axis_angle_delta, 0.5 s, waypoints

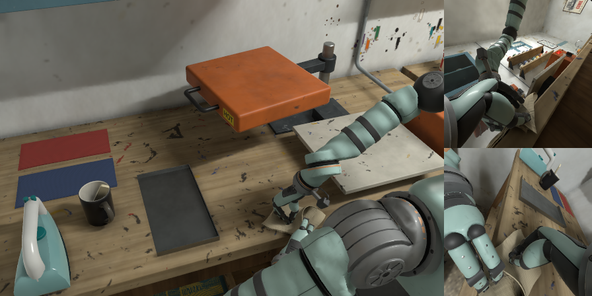R 383 166 16, -9 -15 -98, 49 85 -17, 0, tips 11 34 104, 18 39 104, 4 41 104. L 334 138 11, 66 -56 -50, -30 41 -86, 20, tips 13 -22 105, 18 -55 106, 4 -54 105. Camera -271 556 832, 75 -24 -61, -32 -95 -1

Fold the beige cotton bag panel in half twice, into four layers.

right position: 0.0 0.0 -0.1; thumb: 0.3 0.8 -0.3; index: -0.1 -0.4 -0.2; middle: 0.0 -0.1 -0.1
left position: 0.2 -0.2 0.6; rotation: -0.75 0.66 0.00 3.4; gripper: 1.9; thumb: -0.2 -0.1 0.0; index: 0.0 0.0 0.0; middle: 0.0 -0.1 0.0
